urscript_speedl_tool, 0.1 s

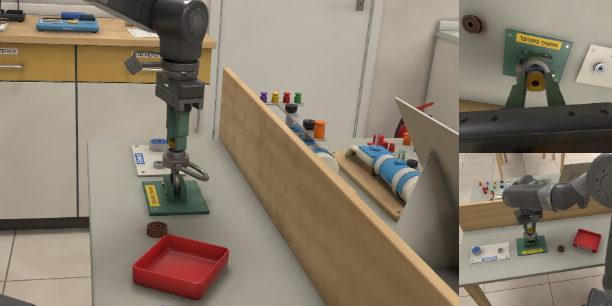R -73 375 1128, 0 100 0, -48 0 88, 27. Camera 493, 2 33 94, 100 -7 0

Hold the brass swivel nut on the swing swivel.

speedl(in_tool([0.005, 0.002, 0.002, 0.00, 0.00, 2.09]), a=5)
rq_move(255)
